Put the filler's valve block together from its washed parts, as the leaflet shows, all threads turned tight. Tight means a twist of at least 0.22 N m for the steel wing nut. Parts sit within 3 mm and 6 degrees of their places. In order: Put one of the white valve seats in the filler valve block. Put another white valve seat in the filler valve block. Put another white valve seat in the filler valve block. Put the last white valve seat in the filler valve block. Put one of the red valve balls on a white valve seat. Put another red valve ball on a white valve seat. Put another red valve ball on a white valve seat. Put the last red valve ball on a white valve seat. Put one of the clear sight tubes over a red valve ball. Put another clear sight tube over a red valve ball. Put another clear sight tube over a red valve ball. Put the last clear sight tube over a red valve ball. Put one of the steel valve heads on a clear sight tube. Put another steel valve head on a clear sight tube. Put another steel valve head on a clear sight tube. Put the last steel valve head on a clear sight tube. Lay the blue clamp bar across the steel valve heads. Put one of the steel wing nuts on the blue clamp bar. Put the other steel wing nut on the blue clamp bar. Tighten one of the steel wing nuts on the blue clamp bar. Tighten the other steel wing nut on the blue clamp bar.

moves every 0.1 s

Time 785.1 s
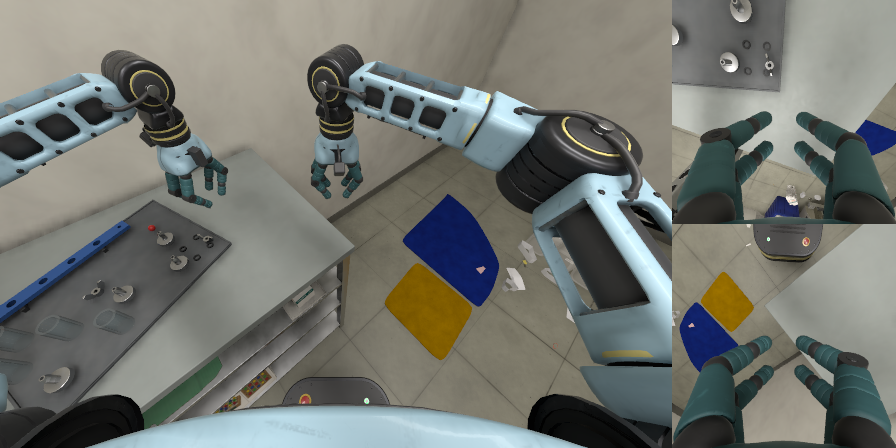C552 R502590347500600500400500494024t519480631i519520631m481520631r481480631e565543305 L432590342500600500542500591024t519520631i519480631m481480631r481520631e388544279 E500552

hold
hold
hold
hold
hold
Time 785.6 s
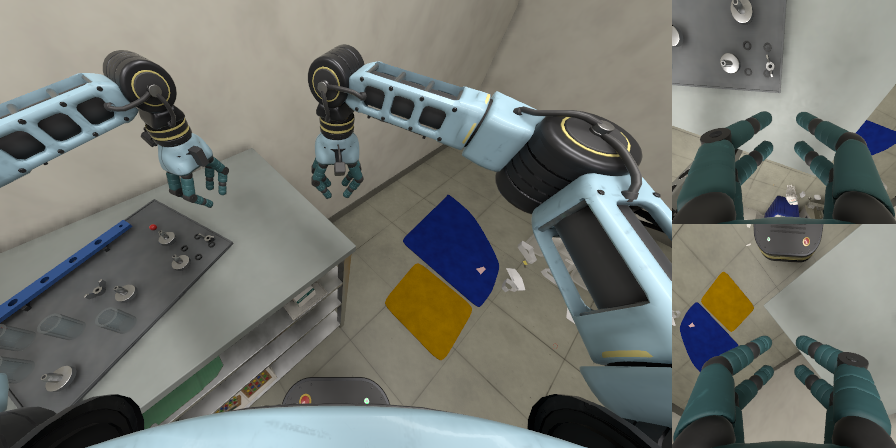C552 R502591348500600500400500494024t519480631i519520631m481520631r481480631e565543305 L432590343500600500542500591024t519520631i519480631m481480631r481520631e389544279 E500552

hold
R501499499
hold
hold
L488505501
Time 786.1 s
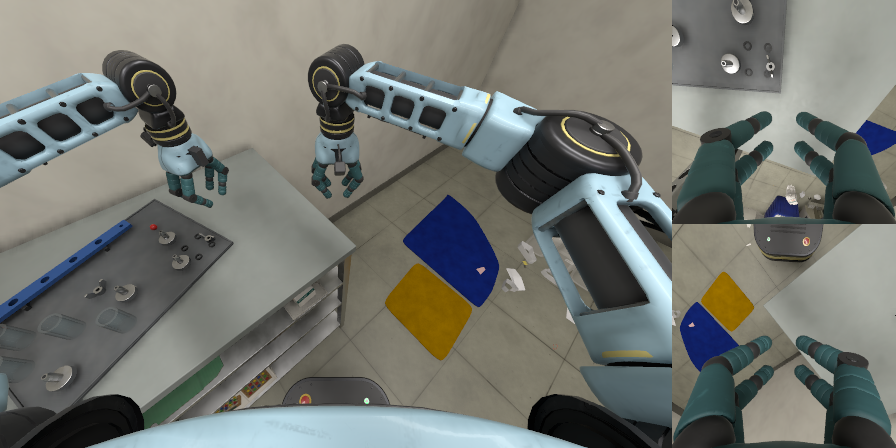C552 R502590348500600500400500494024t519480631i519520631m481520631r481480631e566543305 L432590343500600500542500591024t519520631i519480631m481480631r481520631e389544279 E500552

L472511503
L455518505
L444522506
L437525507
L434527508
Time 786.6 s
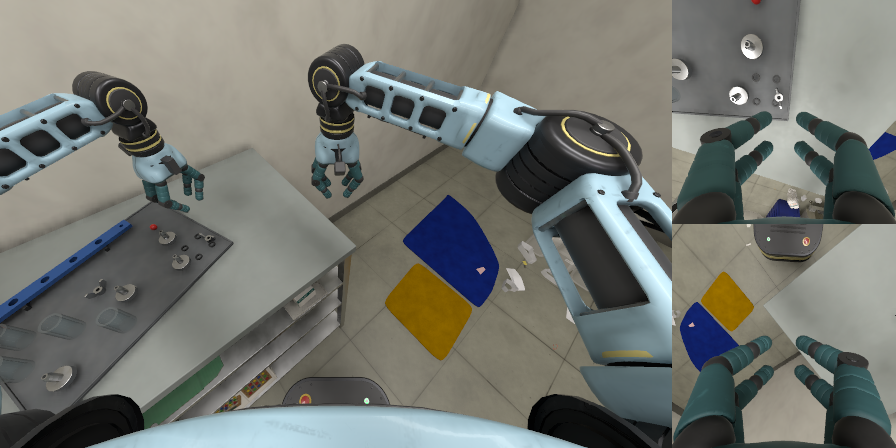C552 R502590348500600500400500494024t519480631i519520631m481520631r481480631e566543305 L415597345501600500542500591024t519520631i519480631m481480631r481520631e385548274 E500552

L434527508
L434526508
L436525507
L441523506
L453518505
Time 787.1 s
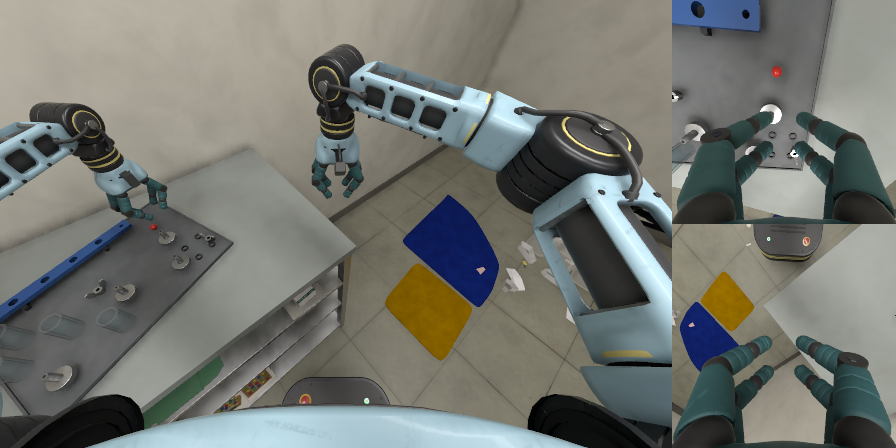C552 R502590348500600500400500494024t519480631i519520631m481520631r481480631e566543305 L385610349501600499542500591024t519520631i519480631m481480631r481520631e384552273 E500552

L467513504
L482507502
hold
hold
hold
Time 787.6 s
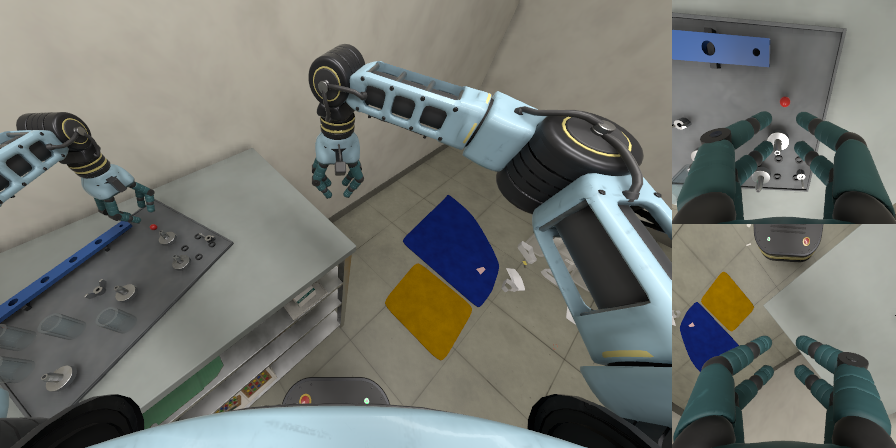C552 R502590348500600500400500494024t519480631i519520631m481520631r481480631e566543305 L373615351500600500543500590024t519520631i519480631m481480631r481520631e386553275 E500552

hold
hold
hold
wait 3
L504510498
L505521498e502503504
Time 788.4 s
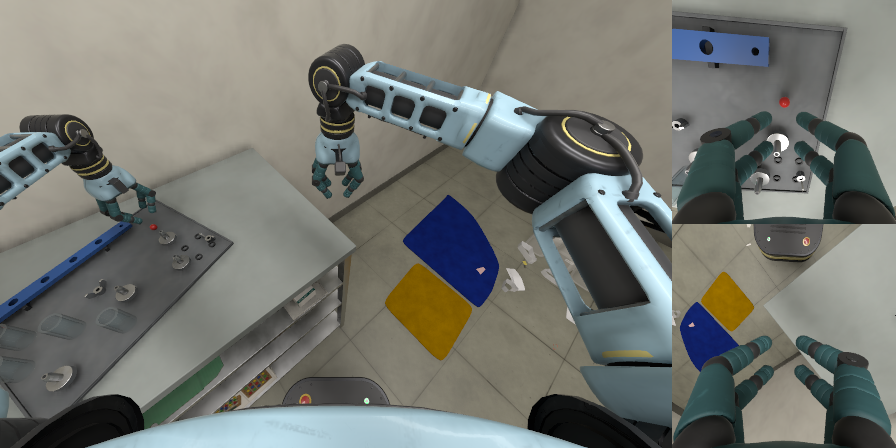C552 R502590348500600500400500494024t519480631i519520631m481520631r481480631e566543305 L374617351500600500542500591024t519520631i519480631m481480631r481520631e386553275 E500552

L505532498
L503535499
L502531498
L501524498
L501514498
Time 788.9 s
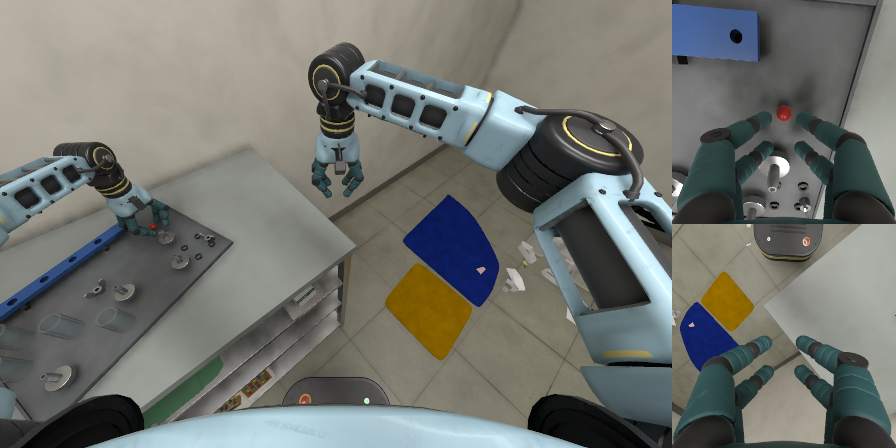C552 R502590348500600500400500494024t519480631i519520631m481520631r481480631e566543305 L375630351500600500543500590024t519520631i519480631m481480631r481520631e387557277 E500552

L501507499t500495500i500506499m500504500r500495500
L501503499
Lt500495500i500506500r500495500
Lt500495500i500505500m500504500r500495500
Lt500499500i500499500m500504500r500495500
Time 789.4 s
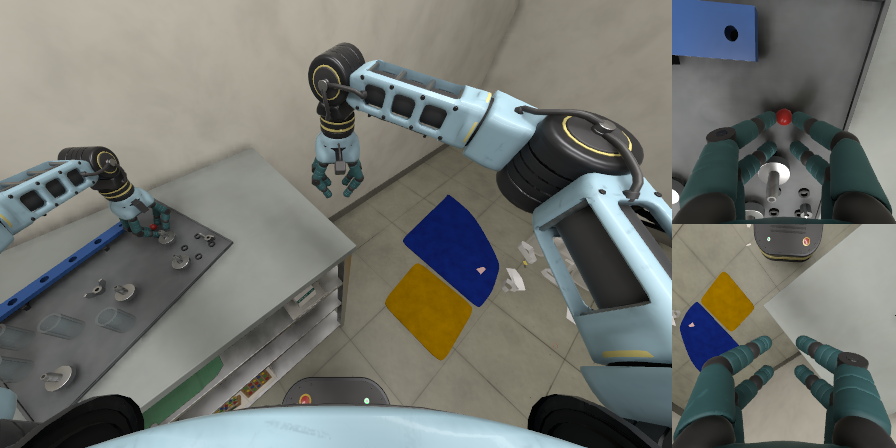C552 R502590348500600500400500494024t519480631i519520631m481520631r481480631e566543305 L374632351500600500542500591014t519515632i519485632m481485631r481514631e387558277 E500552

Lm500504500
L501500499t500498499i500503499m500501500r500499500
Lt500495498i500508498m500503499r500497498
hold
hold
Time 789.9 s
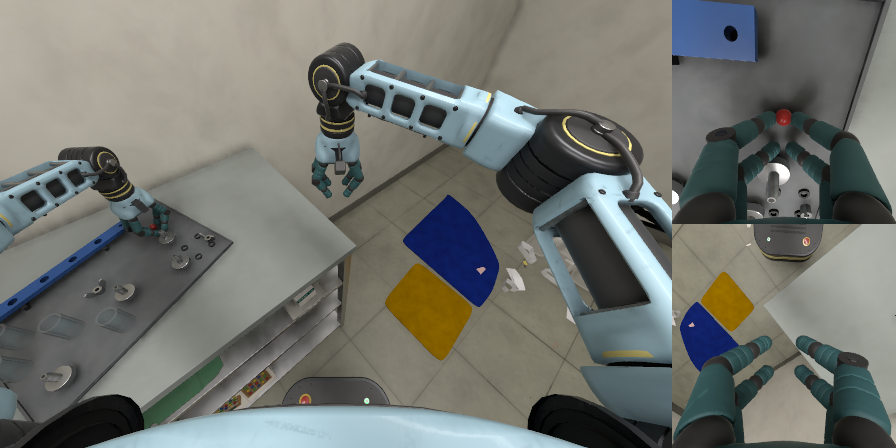C552 R502590348500600500400500494024t519480631i519520631m481520631r481480631e566543305 L374632351500600500542500591013t519514631i519485631m481489630r481509629e387558277 E500552

R515500499500495500500 L501484498t500496499
R531500500500489500500 L502467498
R549499500500483500500 L507447496
R561499500500479501500 L516439493
R569499501500477500500 L533443485
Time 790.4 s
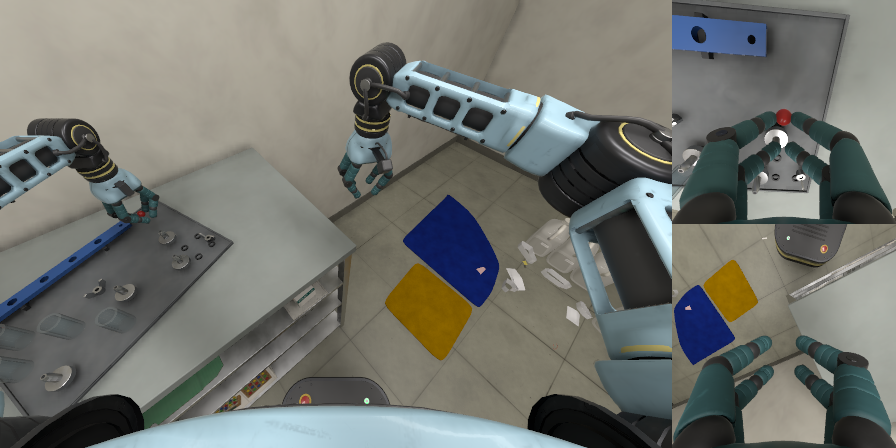C552 R520590348499600500404499472024t519480631i519520631m481520631r481480631e579544303 L378614349500600501542499591013t519514631i519485631m481489630r481509629e385553273 E500552

R571500501500477500500 L549454478
R572500502500476499500 L560465473
R572500502500476499500 L565471471
R573499502500476499500 L567474470
R573499502500476499500 L567475470
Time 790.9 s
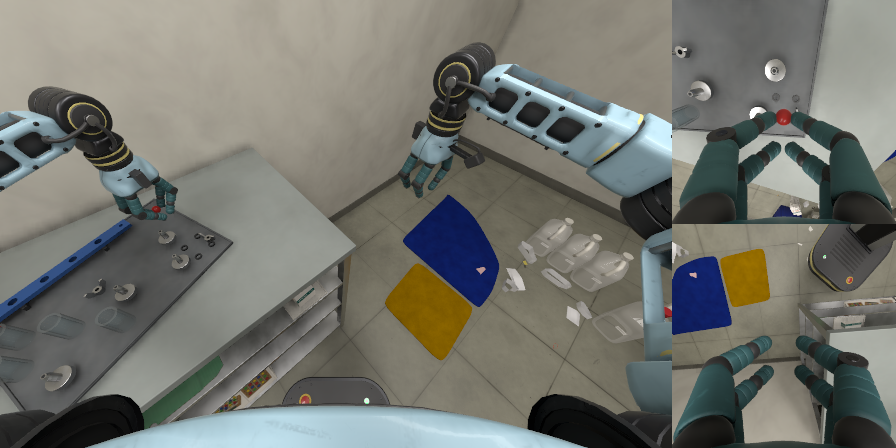C552 R549590350499600501419500442024t519480631i519520631m481520631r481480631e601546293 L402600339499600501542499591013t519514631i519485631m481489630r481509629e380549265 E500552

R573500502500476499500 L565476471e502490503
R572500501500476499500 L560477473e504491508
R572500501500476499500 L549482478e505493510
R571500501500477499500 L535487483e506495511
R567500502500477499500 L520493490
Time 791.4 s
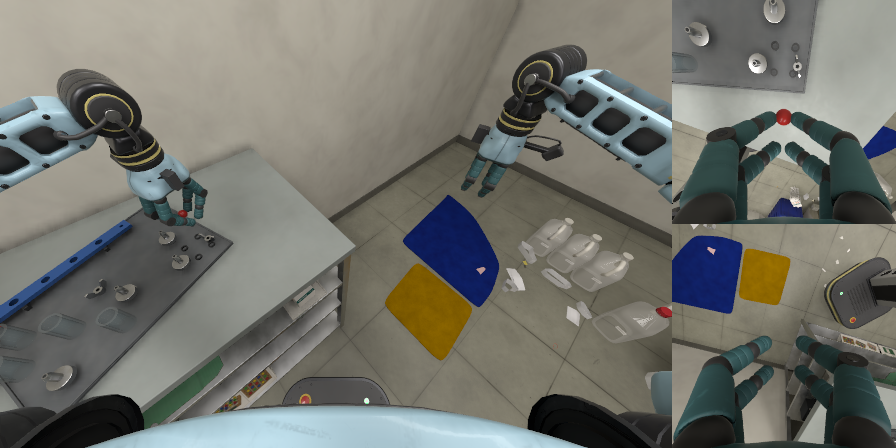C552 R584591351499600500449500414024t519480631i519520631m481520631r481480631e613547282 L427591328499600501542500591013t519514631i519485631m481489630r481509629e381546267 E500552

R561499502500477499500 L509497495
R549499501500479499500
R535499500500484499500
R519499499500490499500
R508499499
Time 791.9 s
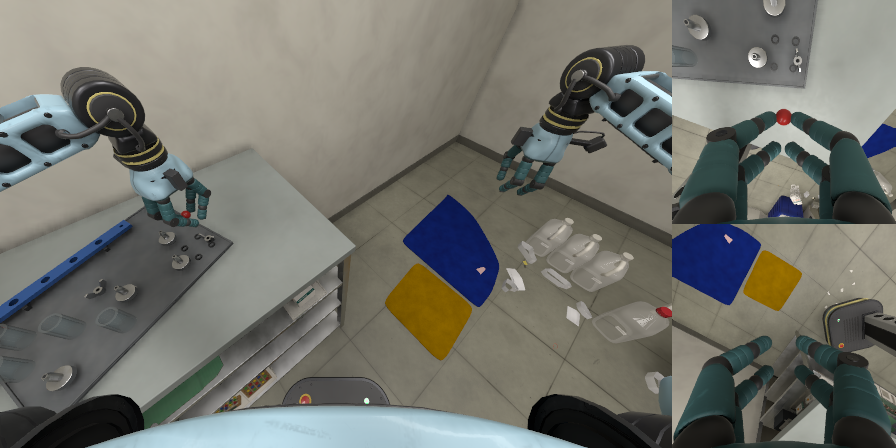C552 R602591352499600500474499404024t519480631i519520631m481520631r481480631e616548277 L428591328500600500542500591013t519514631i519485631m481489630r481509629e381546268 E500552

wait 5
R499499499
hold
hold
R499500499
hold
hold
hold
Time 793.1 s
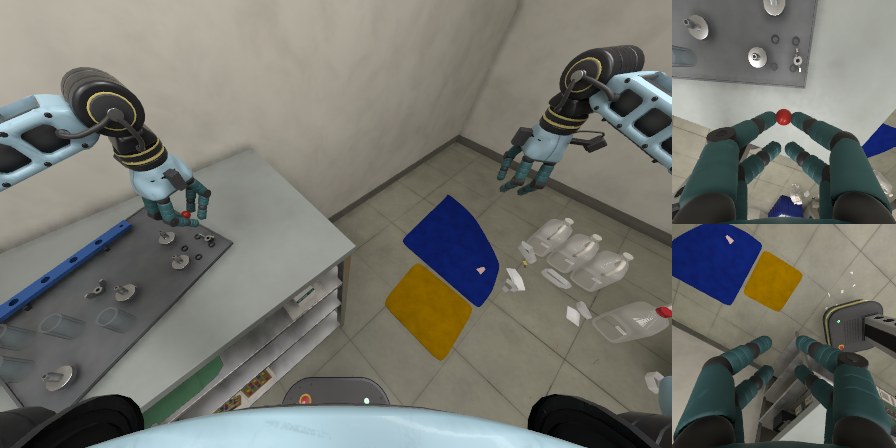C552 R602591352500600500474500403024t519480631i519520631m481520631r481480631e616548277 L428591328500600500542500591013t519514631i519485631m481489630r481509629e381546268 E500552

B498505504
B494513510
B489522517
B484531523
R495496497 B480539529
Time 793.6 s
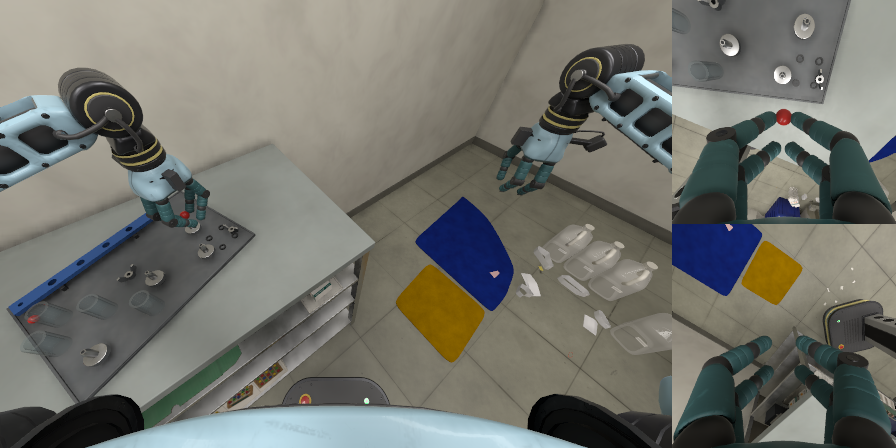C552 R601591352500600500474500403024t519480631i519520631m481520631r481480631e618548276 L427591327500600500542500591013t519514631i519485631m481489630r481509629e382546269 E500552

B476546535
B473551539
B471554542
B469557544
B469559545
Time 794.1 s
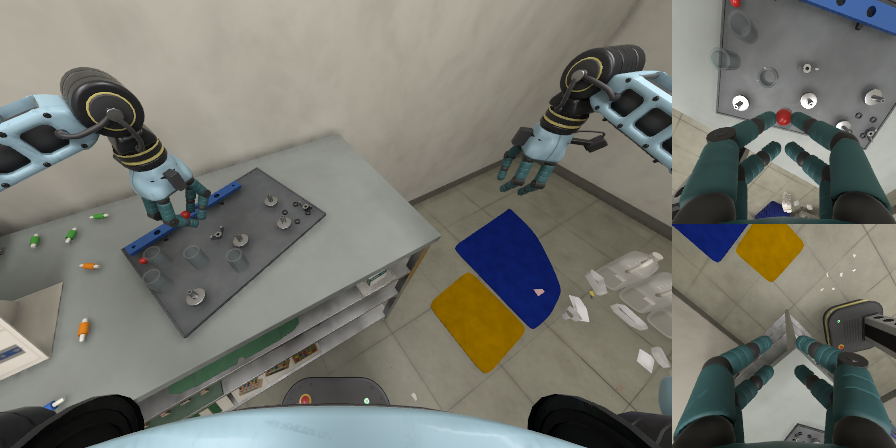C552 R602591352500600500474500403024t519480631i519520631m481520631r481480631e621548276 L428591327500600500542500591013t519514631i519485631m481489630r481509629e385546271 E500552

B469558545
B469557544
B471554542
B474549538
B477543534
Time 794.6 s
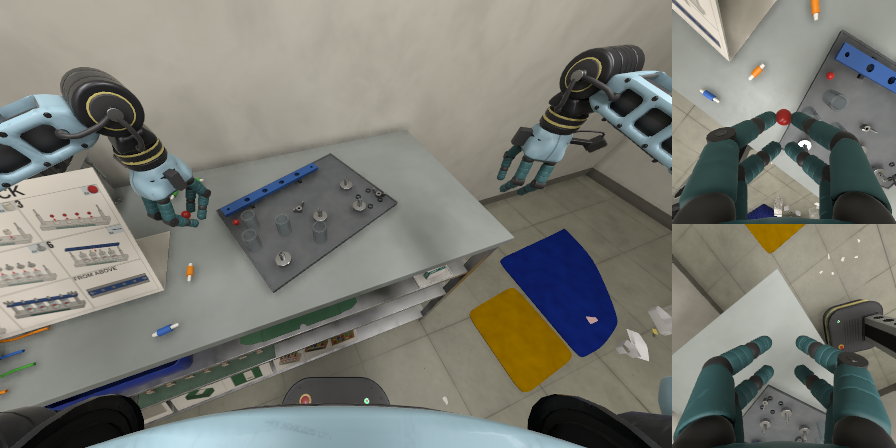C552 R602590352500600500474500403024t519480631i519520631m481520631r481480631e621548277 L428591328500600500542500591013t519514631i519485631m481489630r481509629e385546271 E500552

B481537528
B486529522
B490520516
B494511509
B498506504
